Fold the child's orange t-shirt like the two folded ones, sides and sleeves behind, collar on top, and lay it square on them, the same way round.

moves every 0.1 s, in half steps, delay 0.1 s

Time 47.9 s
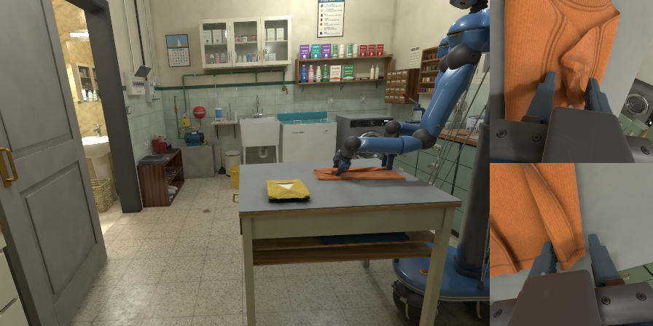C517 R694623597501600510506490599044e767573622 L619619583493576564505436577040e702571540

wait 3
R504500498496500500500 L501492502485500501535
R504500495489500501500 L501486506470500502500
R503502494489500501500 L502492517465500502500
R503502492489500501500 L502504526463500503500
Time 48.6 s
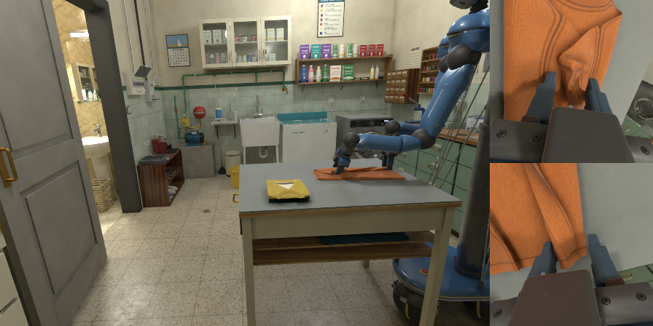C517 R695623596500600504506496600044e769573622 L619617585493586550506451587050e702571543

R502502490489500501500 L503510523463500503500
R501500488491500500500 L502510517463500503500
R501500484491500500500 L503510510462500502500
R501498479491500500500 L504512503464500501500
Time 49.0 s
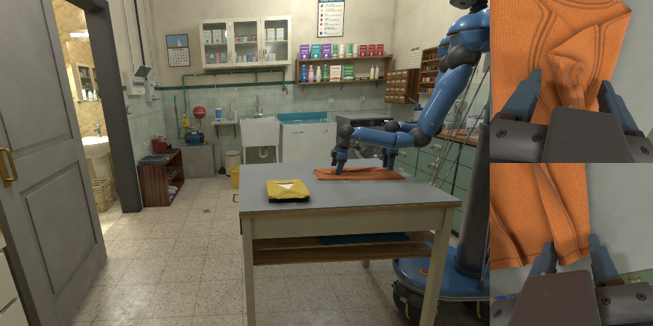C517 R695623594500600498506502600044e770573623 L619619588491596527506474596075e700569549

R501498479491500500500 L503512496465500502500
R500498478492500502500 L502510490470500502500
R500498478492500502500 L501506477479500502500
R499500476489500501500 L502504461488500502500
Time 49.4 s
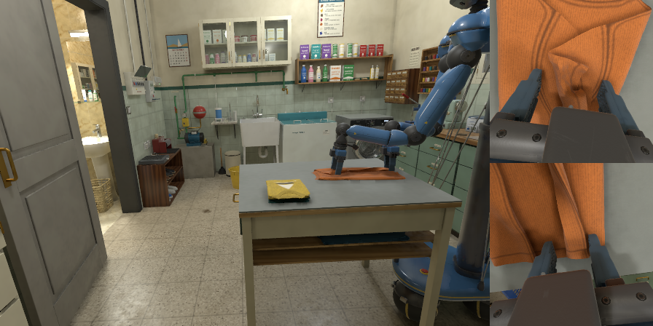C517 R695623589499600491506509599044e770573623 L620622587490599503506498600075e699568553

R499500476489500501500 L503500453492500502500
R500498478491500500500 L502500452496500500500
R498498479491500500500 L501498454
R497498477491500500500 L501500454
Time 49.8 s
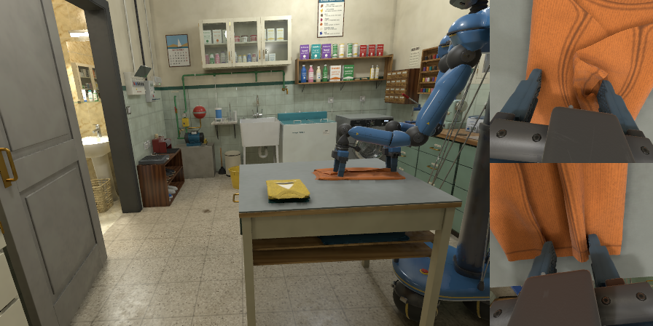C517 R695623584499599484506516599044e769573623 L620622577489599498506503600075e701570549

R500500478494500501500 L502500456
R500500478494500501500 L501498454
R498498479494500501500 L501500454
R499498480496500500500 L499500455
